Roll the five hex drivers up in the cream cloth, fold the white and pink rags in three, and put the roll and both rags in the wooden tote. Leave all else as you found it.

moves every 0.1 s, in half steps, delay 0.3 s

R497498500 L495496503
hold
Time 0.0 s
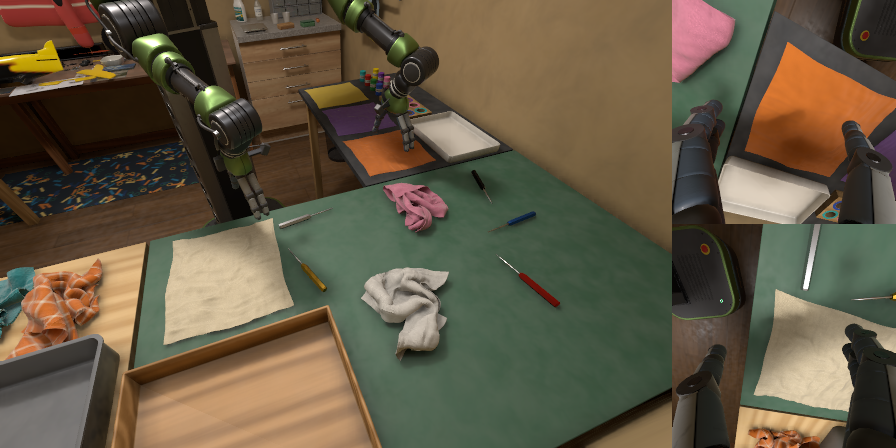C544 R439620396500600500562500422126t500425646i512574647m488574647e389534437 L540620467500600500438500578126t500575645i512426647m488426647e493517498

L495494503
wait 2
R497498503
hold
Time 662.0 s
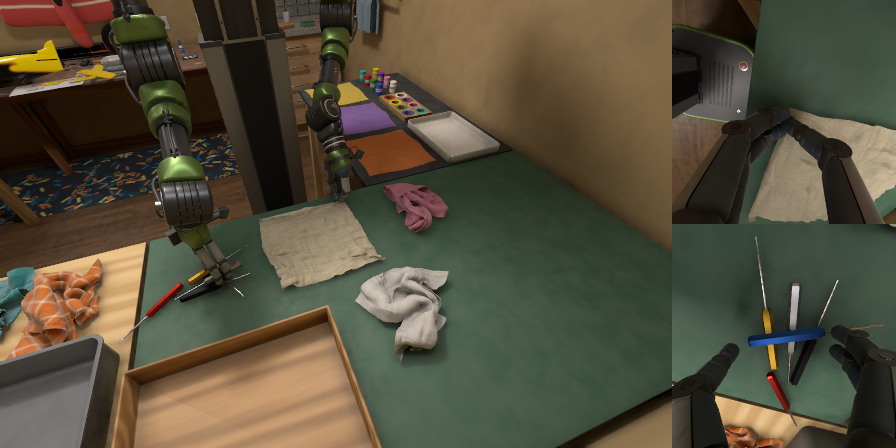C544 R420637357500600500573500431101t500440646i512559647m488559647e401550419 L498643422503600491548491413000t500505646i512498647m488497647e499548518

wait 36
R500506500500498500500
R500512500500496500500
R500518500500494500500
R500522500500494500500
R500520500
R499518502
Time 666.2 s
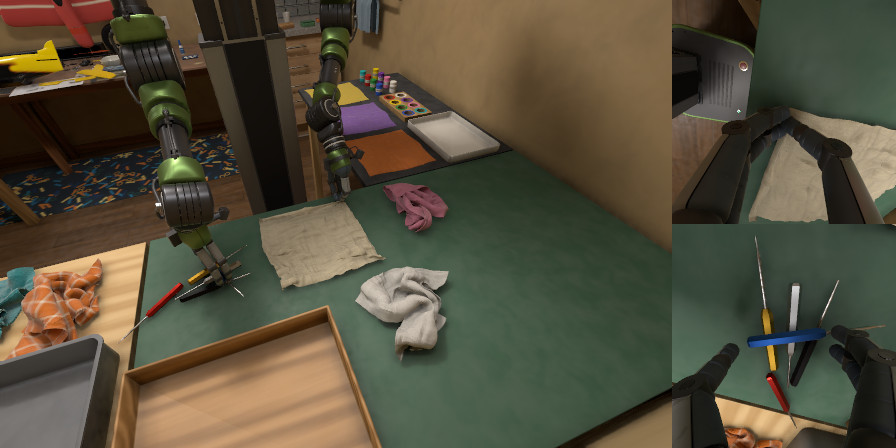C544 R420638357500600500573500432101t500440646i512559647m488559647e402549418 L498643422503600491548491413000t500505646i512498647m488497647e499548518

R499512502
R499510502
hold
hold
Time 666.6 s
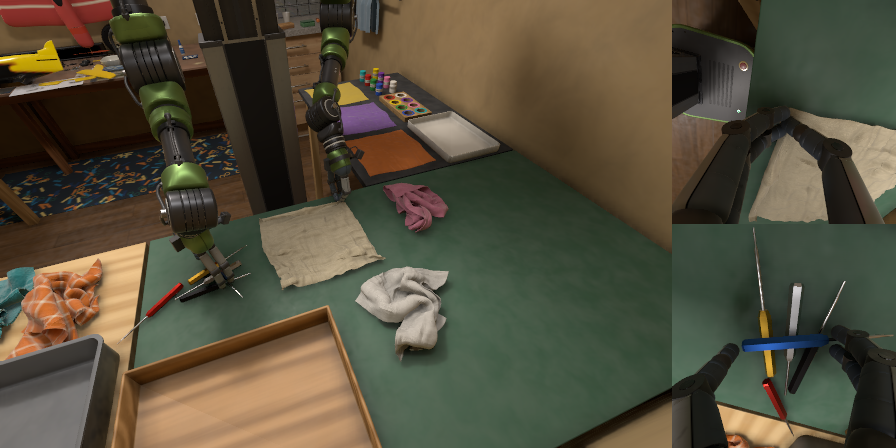C544 R420641357500600500575500434101t500440646i512559647m488559647e403549417 L498643422503600491548491413000t500505646i512498647m488497647e499548518

hold
hold
hold
hold
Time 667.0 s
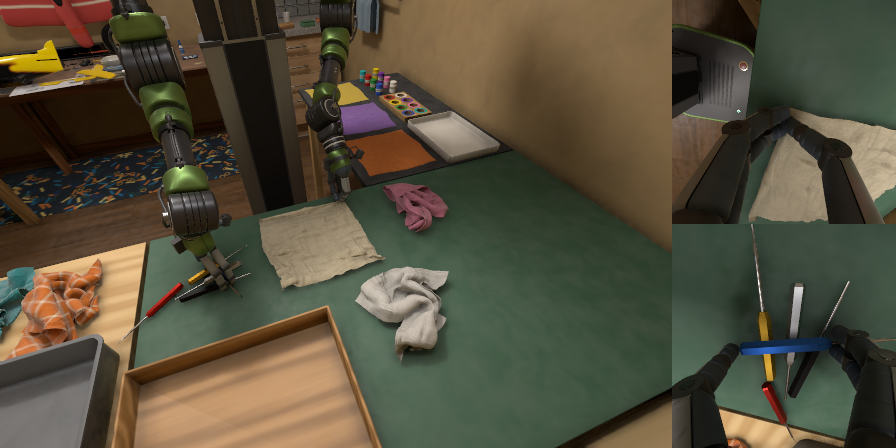C544 R420643357500600500575500434101t500440646i512559647m488559647e403548416 L498643422503600491548491413000t500505646i512498647m488497647e499548518

Rt500504500i500495500m500495500
hold
Rt500504500m500495500
Rt500504500i500495500m500495500
Rt500504500i500495500m500495500
Rt500504500i500495500m500495500
Rt500499500i500495500m500495500
Rt500499500i500495500m500495500
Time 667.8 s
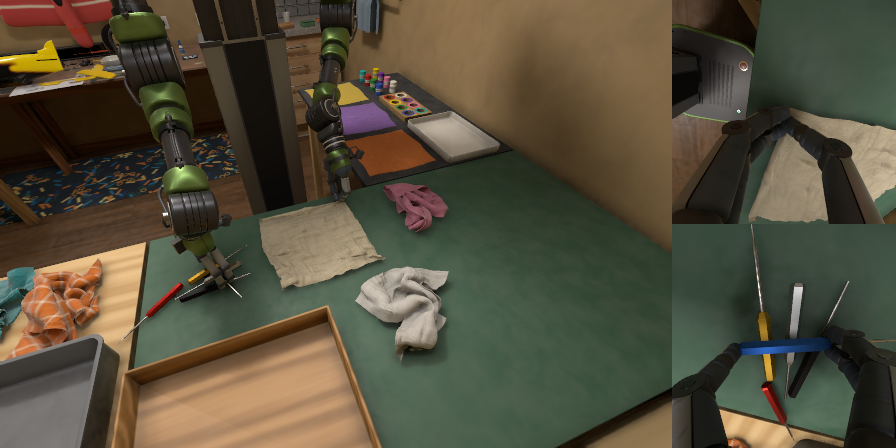C544 R420643357500600500575500434090t500445646i512553647m488552647e403548416 L498643422503600491548491413000t500505646i512498647m488497647e499548518

Ri500495500m500495500
Ri500495500m500495500
Ri500495500m500495500
Rt500501500i500495500m500495500
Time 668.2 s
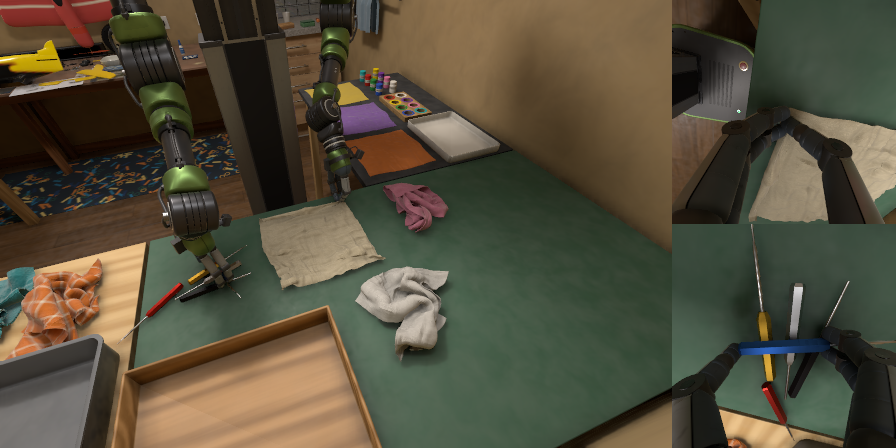C544 R420643357500600500575500434087t500444645i512549647m488548646e403548416 L498643422503600491548491413000t500505646i512498647m488497647e499548518

Rt500501500i500495500m500495500
Rt500501500i500495500m500495500
Ri500495500m500495500
Ri500495500m500495500
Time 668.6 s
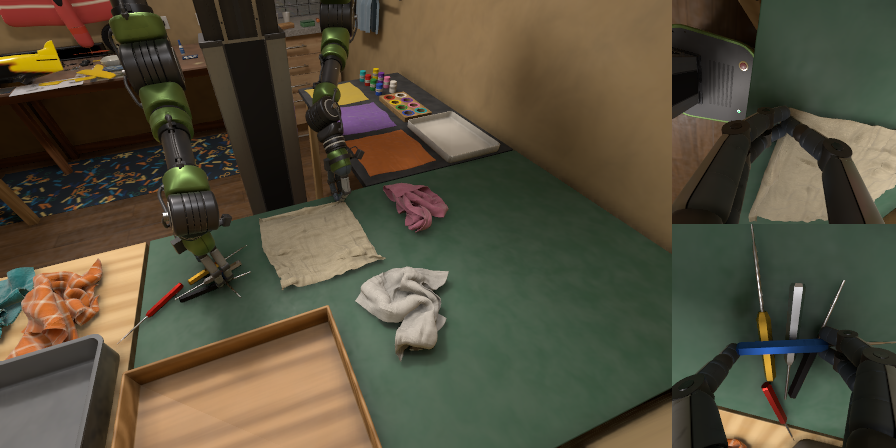C544 R420643357500600500575500434085t500443645i512546647m488545646e403548416 L498643422503600491548491413000t500505646i512498647m488497647e499548518

Ri500495500m500495500
Ri500499500m500499500
Rt500506501i500497500m500497500
Rt500511502i500494500m500494500
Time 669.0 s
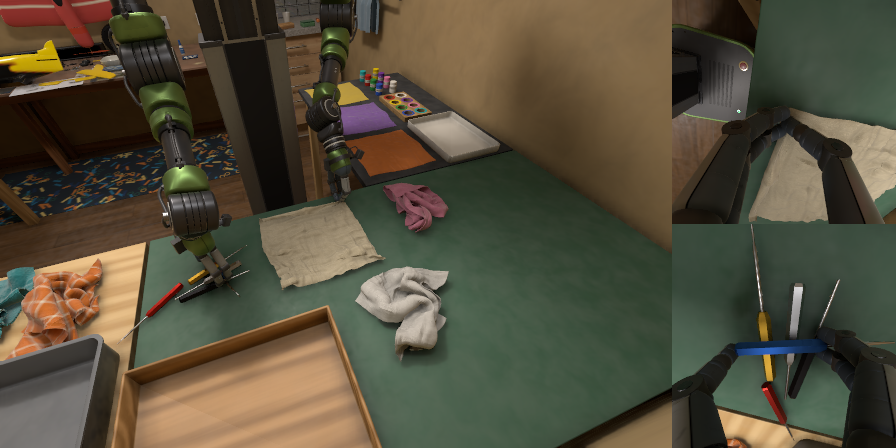C544 R420643357500600500575500434084t500442645i512544647m488543647e403548416 L498643422503600491548491413000t500505646i512498647m488497647e499548518

Rt500514501i500492499m500492499
Rt500512501
Rt500511500i500491499m500492499
Ri500492500
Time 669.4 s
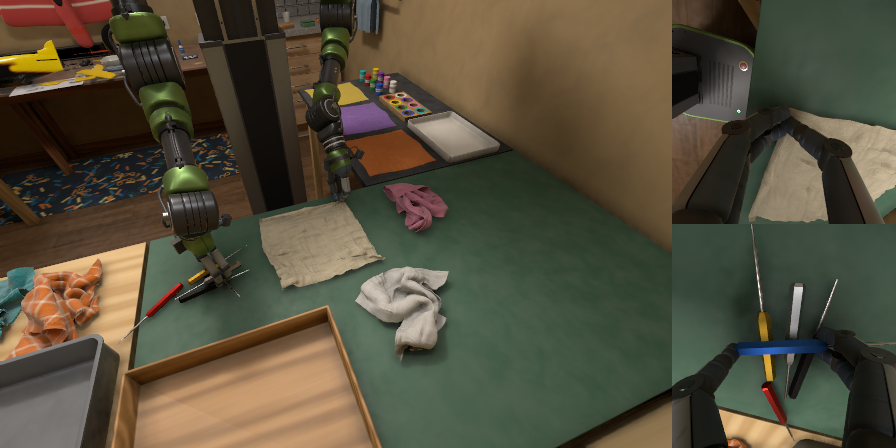C544 R420643357500600500575500434081t500444646i512543647m488542647e403548416 L498643422503600491548491413000t500505646i512498647m488497647e499548518

Rm500493500
hold
hold
hold
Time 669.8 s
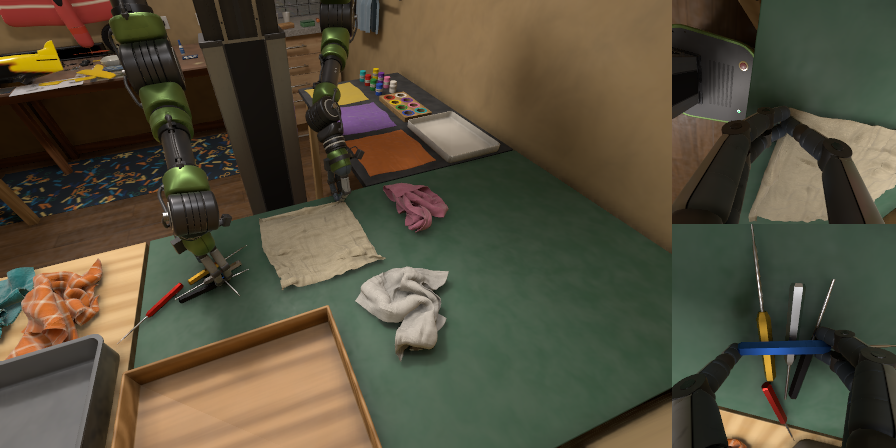C544 R420643357500600500575500434079t500446645i512543646m488541646e403548416 L498643422503600491548491413000t500505646i512498647m488497647e499548518

R499496502
R499494502
R499490502
R497486501
R497484501500498500500
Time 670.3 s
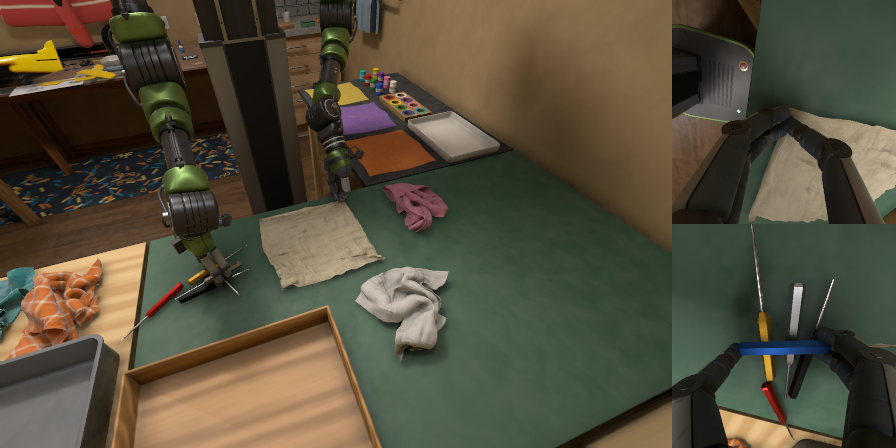C544 R420642357500600500575500434079t500446645i512543646m488541646e403548416 L498643422503600491548491413000t500505646i512498647m488497647e499548518

R499484502500496500500
R499484502500492500500
R499484502498490499500
R499486502500490500500
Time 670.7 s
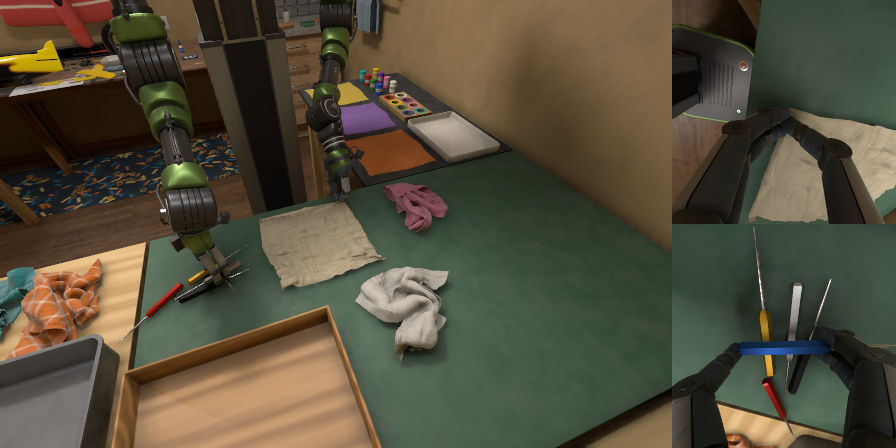C544 R420640357500600500575500434079t500446645i512543646m488541646e402549417 L498643422503600491548491413000t500505646i512498647m488497647e499548518

R499488502500492500500
hold
hold
hold
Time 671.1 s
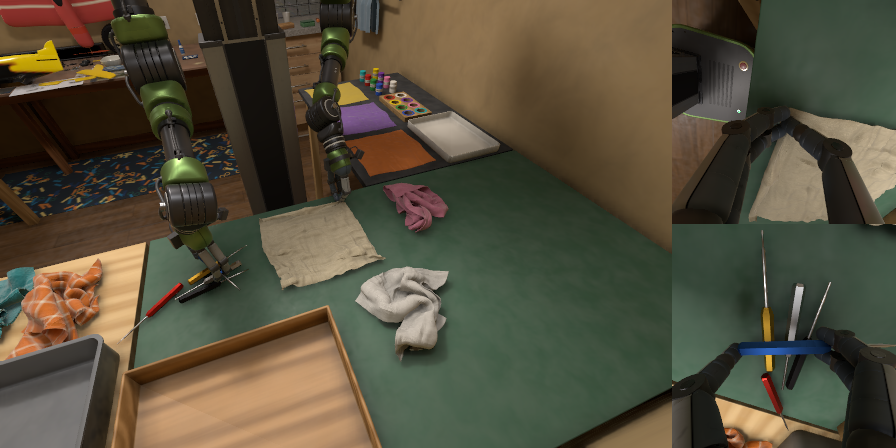C544 R420638357500600500579500438079t500446645i512543646m488541646e402549419 L498643422503600491548491413000t500505646i512498647m488497647e499548518

hold
R503498503498494499500
R506496506500488500500
R512494513500480500500
R516494516500474500500
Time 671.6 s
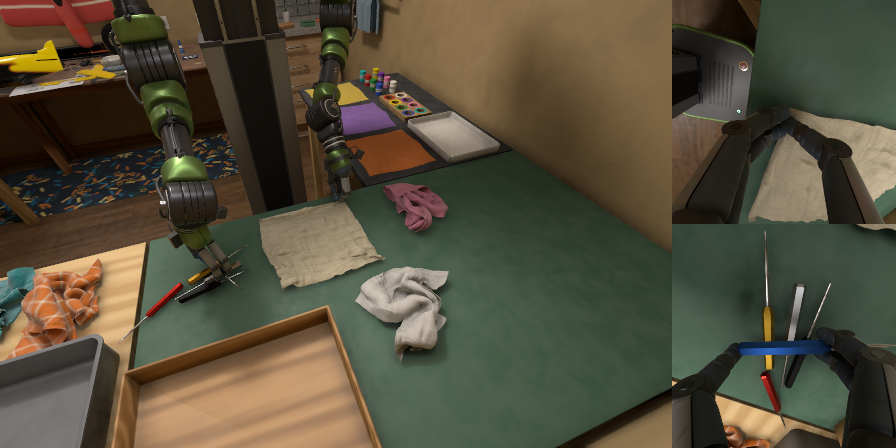C544 R420638357500600500580500439079t500446645i512543646m488541646e402550419 L498643422503600491548491413000t500505646i512498647m488497647e499548518

R517492519500470500500
R519492517500470500500
R519492517500468500500
R521492520500468500500
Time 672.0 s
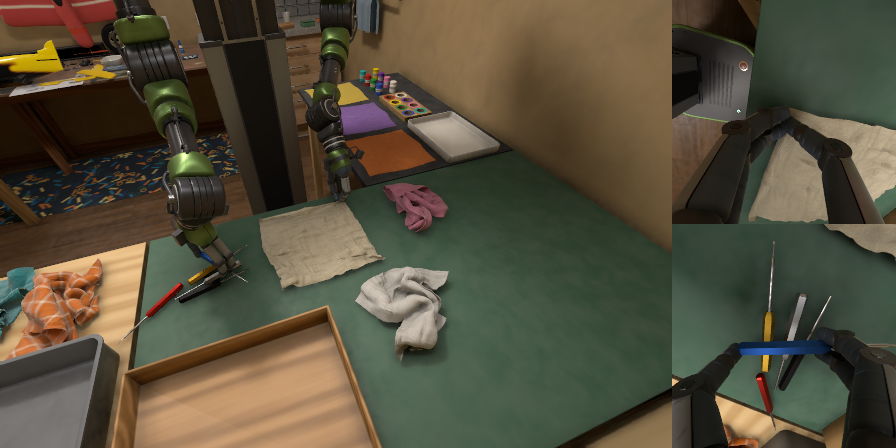C544 R422637358500600500586500449079t500446645i512543646m488541646e402550421 L498643422503600491548491413000t500505646i512498647m488497647e499548518

R526494522500468500500
R533494526498470499500
R540498531498470499500
R546500537500470500500
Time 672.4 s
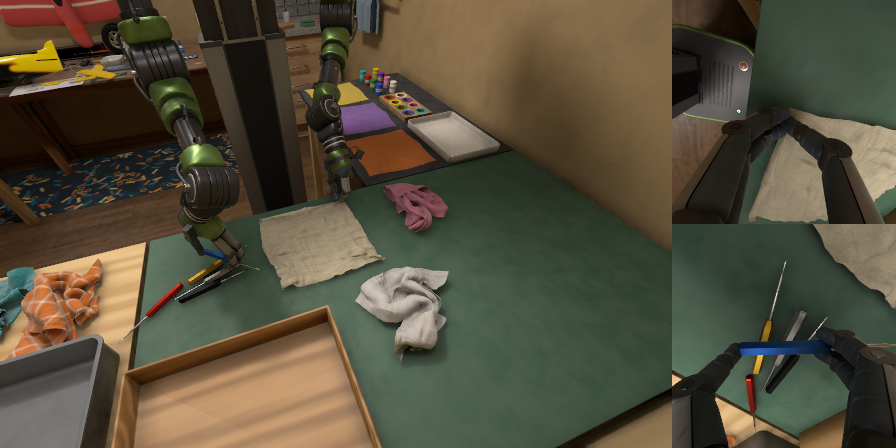C544 R426636361500600500594500465079t500446645i512543646m488541646e402551425 L498643422503600491548491413000t500505646i512498647m488497647e499548518

R552500539500472500500
R554500540501472498500
R554500540501472498500
R554500540501472498500
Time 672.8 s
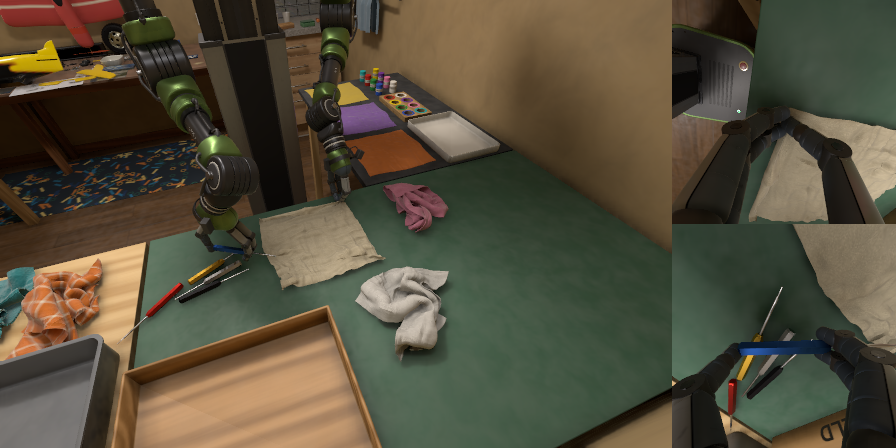C544 R433636366500600500598500482079t500446645i512543646m488541646e402552429 L498643422503600491548491413000t500505646i512498647m488497647e499548518

R555500543500472500500
R555500543500470500500
R555502543500470500500
R554502540501472498500
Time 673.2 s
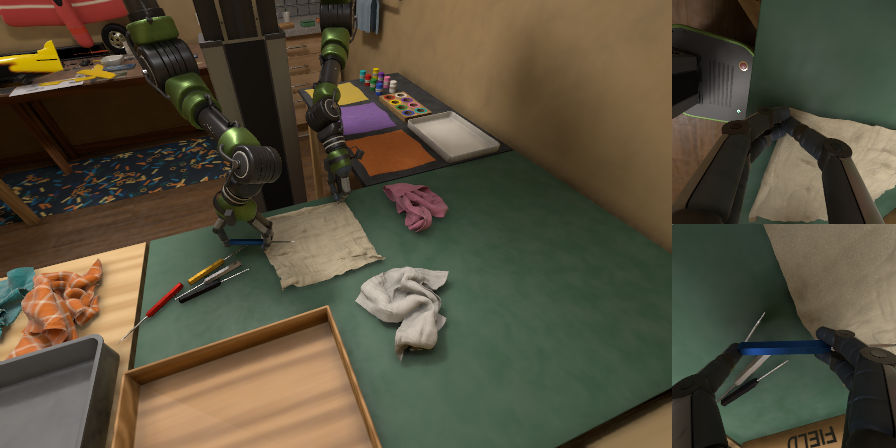C544 R442636372500600500600500498079t500446645i512543646m488541646e403552432 L498643422503600491548491413000t500505646i512498647m488497647e499548518

R554500540501472498500
R554500540501472498500
R552504539500474500500
R548508538500478500500
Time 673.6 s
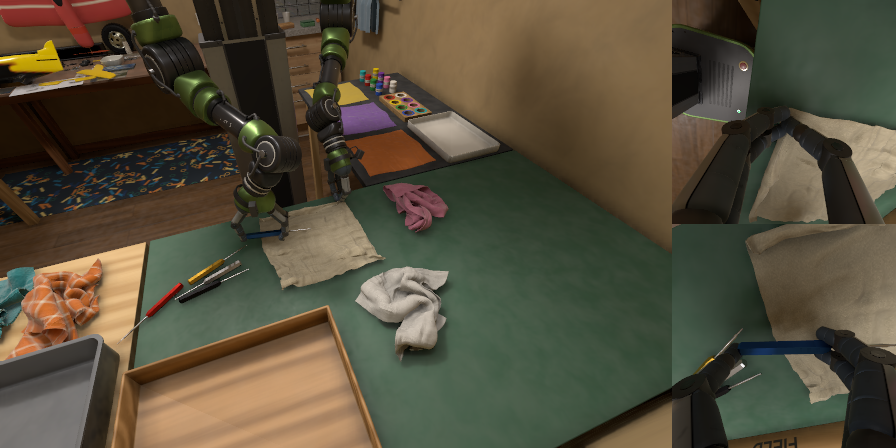C544 R451636379500600500599500514079t500446645i512543646m488541646e405552434 L498643422503600491548491413000t500505646i512498647m488497647e499548518

R545514535500484500500
R542518532
R535520527501494498500
R526522522
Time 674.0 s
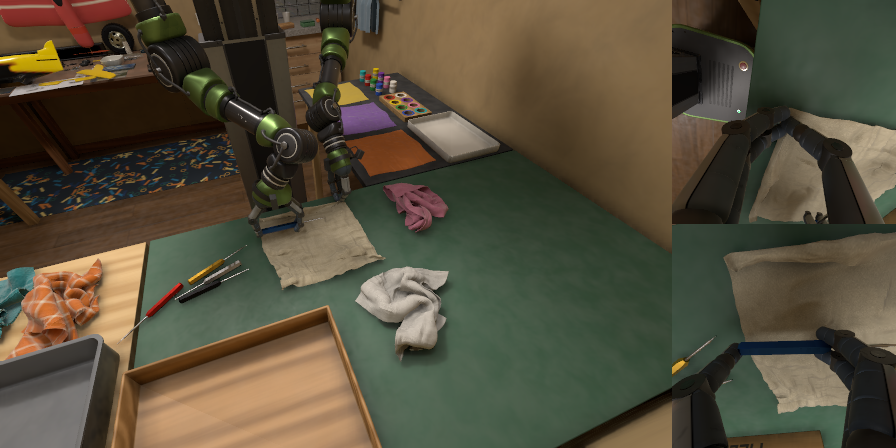C544 R459637385500600500596500528079t500446645i512543646m488541646e408552435 L498643422503600491548491413000t500505646i512498647m488497647e499548518

R514522514
R506522506
R501520504
R499514502
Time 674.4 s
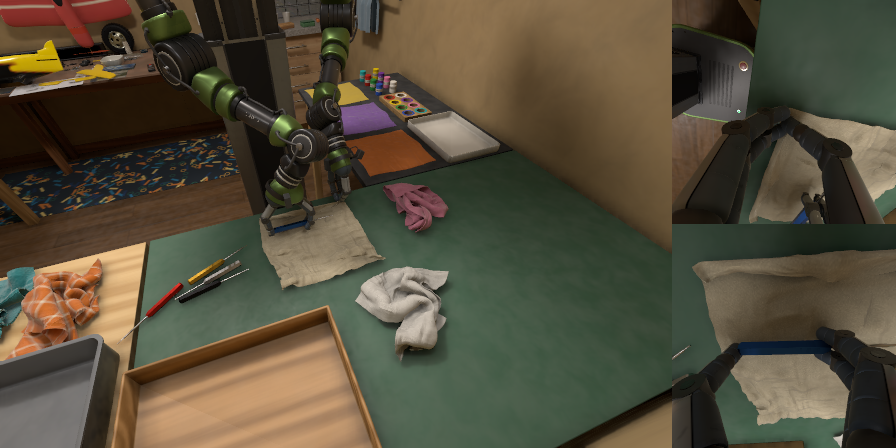C544 R465641389500600500595500532079t500446645i512543646m488541646e412551434 L498643422503600491548491413000t500505646i512498647m488497647e499548518

R500508500
hold
hold
hold
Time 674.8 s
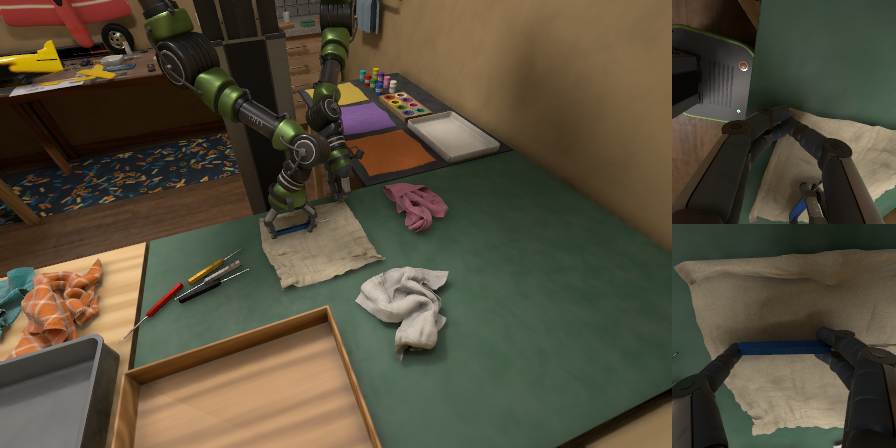C544 R466644390500600500595500532079t500446645i512543646m488541646e414550433 L498643422503600491548491413000t500505646i512498647m488497647e499548518

hold
hold
R497498503
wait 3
R497500501
Rt500506501i500498501m500499501
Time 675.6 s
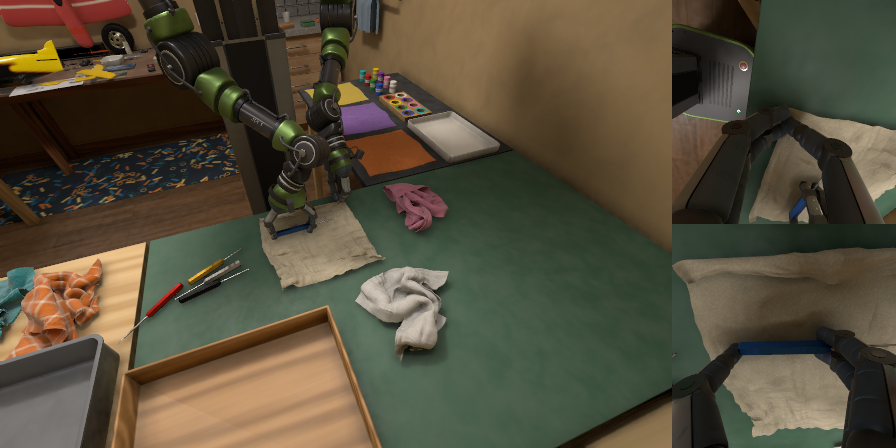C544 R466644390500600500595500532079t500446645i512543646m488541646e415550433 L498643422503600491548491413000t500505646i512498647m488497647e499548518

Rt500499501i500508501m500510501
Rt500494500i500515500m500517500
Ri500515499m500517499
Rt500495500i500512499m500512499
Rt500498500i500504500m500504500
hold
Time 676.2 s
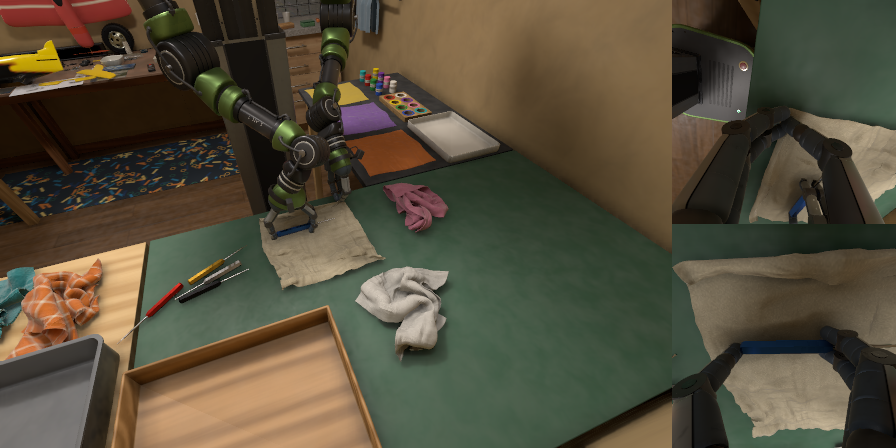C544 R466644390500600500595500532088t500445646i512550647m488549647e415550433 L498643422503600491548491413000t500505646i512498647m488497647e499548518

Ri500499500m500499500
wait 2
R497492501
R497484501
R499474502499498502500
R498468499
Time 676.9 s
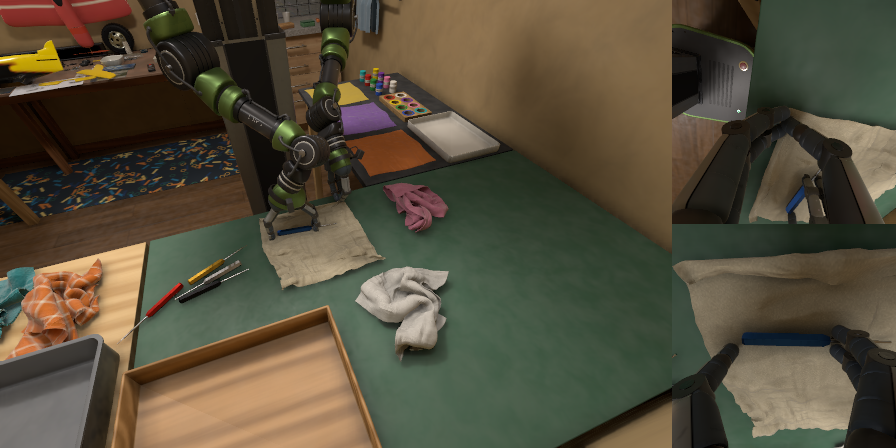C544 R466644390500600500595500532102t500440646i512559647m488559647e415550433 L498643422503600491548491413000t500505646i512498647m488497647e499548518

R488468492499496502500
R472470484500494500500
R449476469500492500500
R432482459498488499500
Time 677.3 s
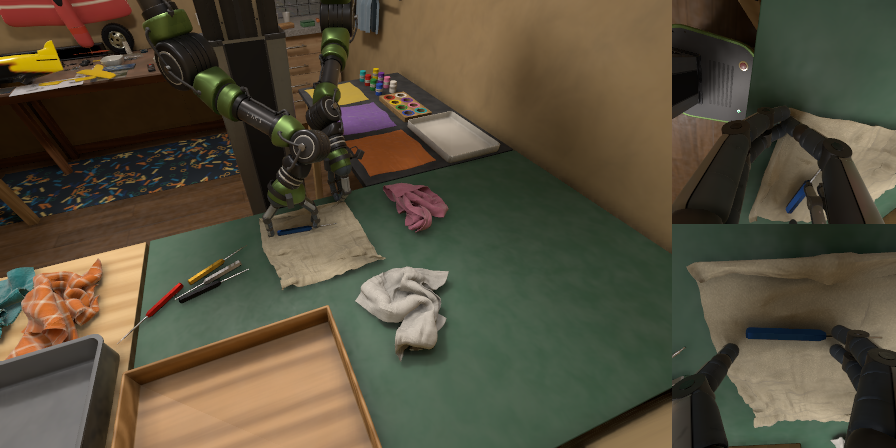C544 R466640390500600500595500532102t500440646i512559647m488559647e413551434 L498643422503600491548491413000t500505646i512498647m488497647e499548518

R419488452498484499500
R412492448498480499500
R409496445499478502500
R405500443499476502500
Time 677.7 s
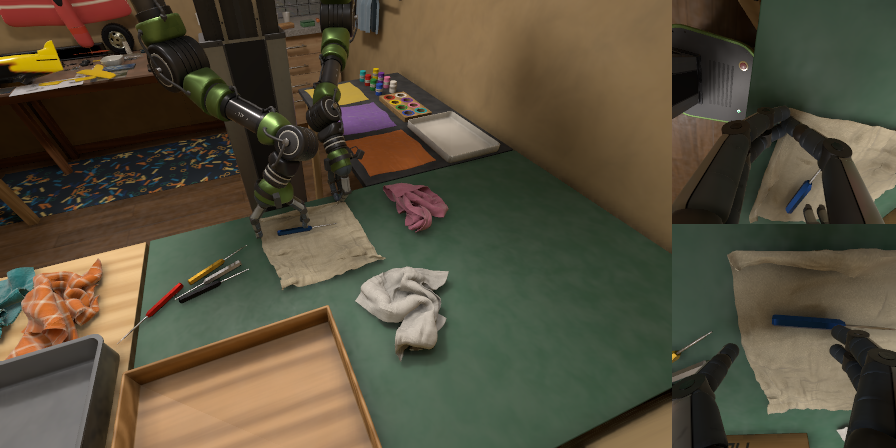C544 R458637384500600500593500537102t500440646i512559647m488559647e407552436 L498643422503600491548491413000t500505646i512498647m488497647e499548518

R404502443499474502500
R404502443498472499500
R404502443498472499500
R404502443497472501500
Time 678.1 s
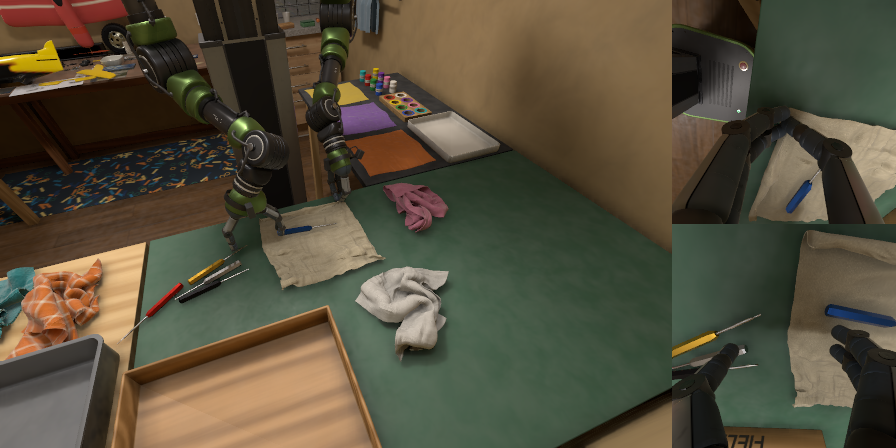C544 R443636375500600500587500549102t500440646i512559647m488559647e399554439 L498643422503600491548491413000t500505646i512498647m488497647e499548518

R404500441497472501500
R405502443499474502500
R420500451497478501500
R437502463497482501500
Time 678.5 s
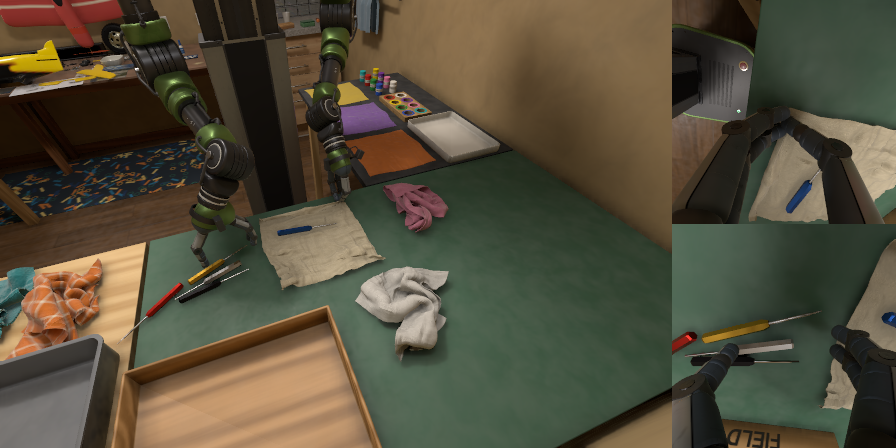C544 R427637365500600500578500562102t500440646i512559647m488559647e393554442 L498643422503600491548491413000t500505646i512498647m488497647e499548518

R461500478
hold
hold
hold
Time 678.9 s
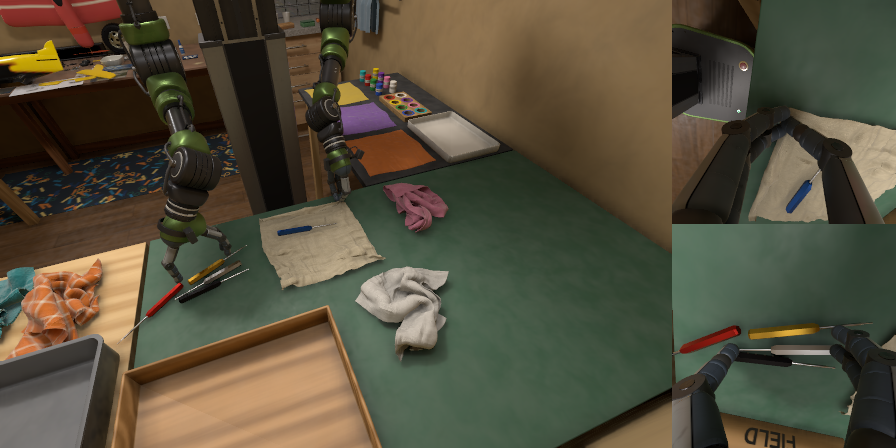C544 R415637357500600500570500571102t500440646i512559647m488559647e391555444 L498643422503600491548491413000t500505646i512498647m488497647e499548518

R499500502500500500500
hold
R498504506500506500500t500501500i500499500m500499500
R498512512500518500500t500504501i500496501m500496501
R498520518500528500500t500501500i500499500m500499500
R499524521500536500500t500504500i500497500m500497500
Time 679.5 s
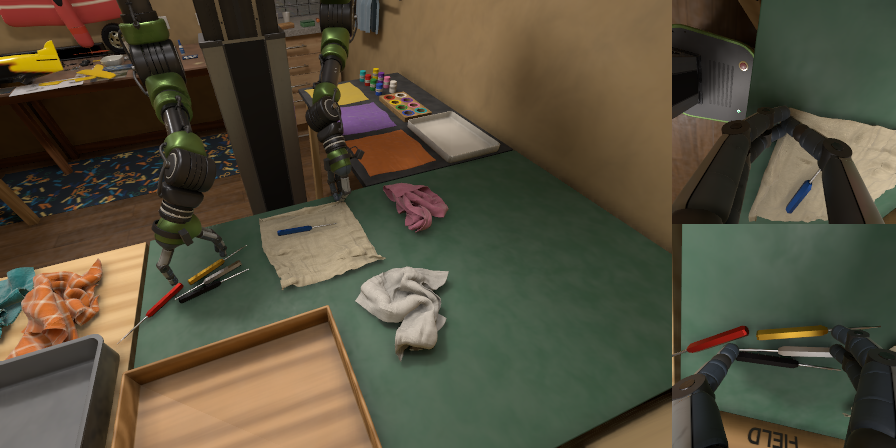C544 R413637357500600500569501572102t500440646i512559647m488559647e391555444 L498643422503600491548491413000t500505646i512498647m488497647e499548518

R498526518500532500500t500501499i500499499m500499499
R500528513t500502500i500498500m500498500
R501526504500502500500t500499500i500500499m500501500
R504518495500484500500t500499500i500501500
